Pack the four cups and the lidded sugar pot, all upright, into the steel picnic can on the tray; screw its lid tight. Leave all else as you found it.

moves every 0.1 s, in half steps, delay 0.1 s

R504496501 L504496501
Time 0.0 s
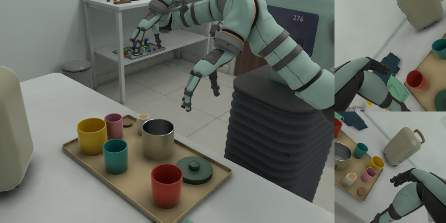C529 R485580500500600500424500434081t513490603i518589604m503590605e499576578 L520578406500600500576500566081t513510603i518411604m503410605e596575399

B504504500
B513513500
B524523500
B531529500
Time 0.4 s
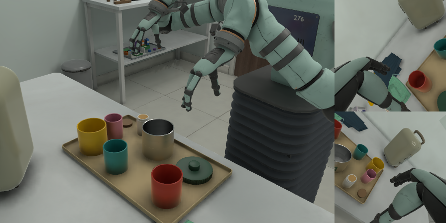C529 R485579495500600499424500434081t513490603i518589604m503590605e498575570 L520577401500600499576500565081t513510603i518411604m503410605e596575391

B532529501
R501498496 B525523501
B513513500
hold
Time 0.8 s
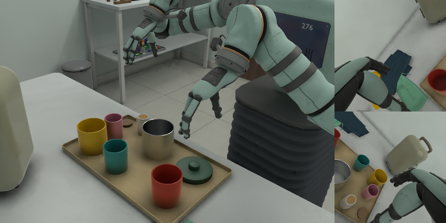C529 R483580475500600501425501434081t513490603i518589604m503590605e497575556 L518579382500600501575499566081t513510603i518411604m503410605e594575377

hold
hold
hold
hold
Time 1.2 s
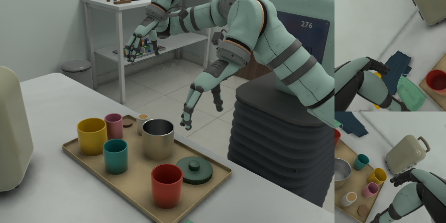C529 R483580479500600500425500434081t513490603i518589604m503590605e497576556 L519577386500600500575500566081t513510603i518411604m503410605e594575377

hold
hold
hold
hold
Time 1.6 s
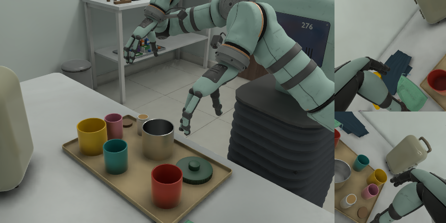C529 R483580478500600500425500434081t513490603i518589604m503590605e497575556 L519578385500600500575500566081t513510603i518411604m503410605e594575377

R496518501500504500500t500501500i500499500m500499500 L505500497505502503500
R488542499500510500500t500506501i500494501m500493500 L509504490511506507500
R480566499500514500500t500511501i500488501m500488500e532570489 L514506485518508511500
R475582502500516500500t500508501i500493501m500488500e545586486 L517506484523510514500
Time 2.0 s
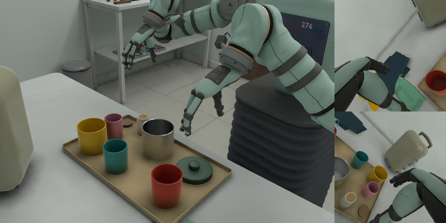C529 R480589478501600500420501439075t513495604i518583605m503584605e501584556 L520579383496600508578498563081t513510603i518411604m503410605e598578376

R474590504501518502500t500506500i500495500m500495500e551584486 L519508482527512515500
R472592505501518502500t500501500i500499500m500501500e552574488 L519510482527514517500
R472594503500516502500t500511501i500492501m500498500e552562490 L519510480527514517500
R472594503500516502500t500502500i500499500m500498500e549550494 L517512480527514515500
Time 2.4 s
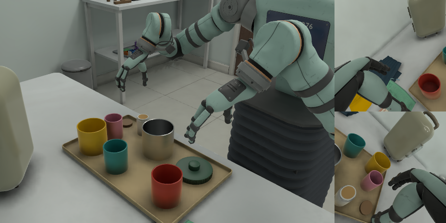C529 R473609479501600500413501450064t513501605i518577606m503579605e512600554 L523581380486595529584497554081t513510603i518411604m503410605e606587376

R472592503501516502500t500509500i500496500m500497500e543540494 L517512480527512515500
R474586504501516502500t501520498i500488499m500493499 L517510482529512517500
R485564502500516502500t500501500i500501500m500499500 L517512482529514517500
R494540500500514502500t500492500m500501500 L517512482527514517500
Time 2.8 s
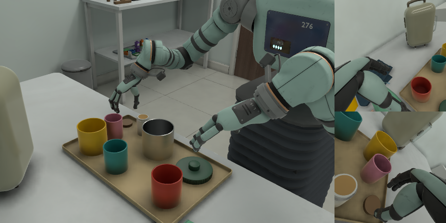C529 R468628480500600500408500461042t513516605i518568606m503573605e520607553 L526584376478584550590497544081t513510603i518411604m503410605e612594378

R498520501 L517510482525512517500
R500504500500502500500i500503499 L514510485521510514500
L511506490516506508500
L505502495511504505500
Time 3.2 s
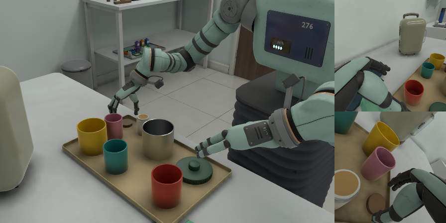C529 R468631480500600500407500464060t513503605i518576605m503576605e521608552 L528586373475572565593499537081t513510603i518411604m503410605e615597380

L504500499
hold
hold
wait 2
L502496500
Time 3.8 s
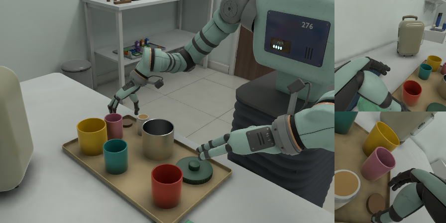C529 R468631480500600500407500464061t513503605i518576605m503576605e521608552 L529586373475571566593500536081t513510603i518411604m503410605e615598380

R502494500 L502494500
L504494501
hold
hold
hold
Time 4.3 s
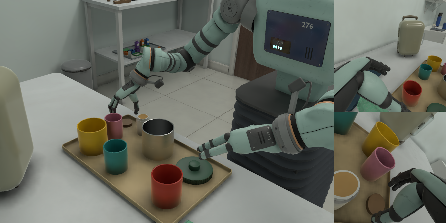C529 R468630480500600500407500464061t513503605i518576605m503576605e521608552 L529586373475571566593500536081t513510603i518411604m503410605e616597380

R501516502t500503499i500494500m500495500
R501534502
R502536500t500504500i500494500m500495500
R500526500t500505500i500494500m500495500
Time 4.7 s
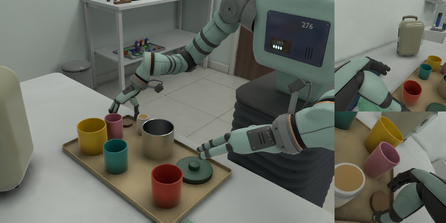C529 R467636480500600501407500464053t513506604i518570605m503571605e523609553 L529586373475571566593500536081t513510603i518411604m503410605e615597380

R502512500t500506500i500494500m500495500
Ri500495500m500495500
R502498500t500505500i500495500m500495500
Rt500504500i500495500m500495500
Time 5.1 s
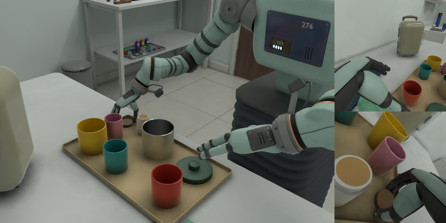C529 R467639480500600500407500464041t513511604i518564605m504566605e524609553 L529586373475571566593500536081t513510603i518411604m503410605e615597380

Rt500505500m500495500
Rt500499500i500501500m500495500
Rt501514498i500492499m500496499
Rt502530492i499482495m500492497
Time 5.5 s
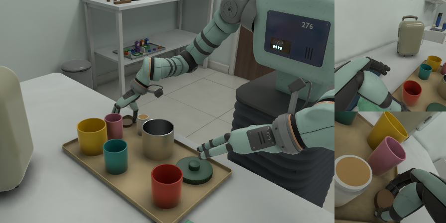C529 R467639480500600500407500464038t513511604i518562605m503562606e524609553 L529586373475571566593500536081t513510603i518411604m503410605e615597380

Rt502533491i499481495m500491497
Rt502528492i499483495m500492497
R502492500t502530492i499480495m501489497
R502472500t502530491i499480494
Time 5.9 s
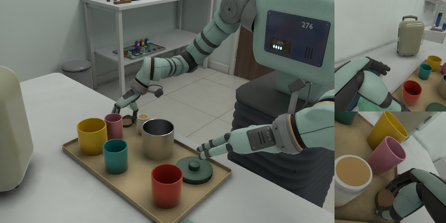C529 R467638480500600500407500464035t513514604i518562605m503563605e523609553 L529586373475571566593500536081t513510603i518411604m503410605e615597380

R505446497t502531491i499479494m501488497
R515420489t503532490
R526408480t503534489i500478493m501488496
R549428463t504538486i500475491m501486495
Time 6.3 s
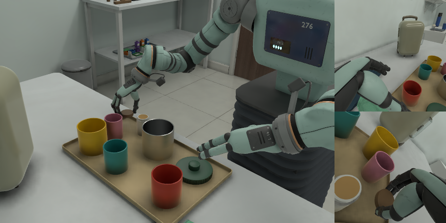C529 R470623477500600500407500464035t513514604i518561605m503562605e520609549 L529586373475571566593500536081t513510603i518411604m503410605e615597380

R565456448t504540485i499474491
R560480451t504540484
R546498464
R525502482
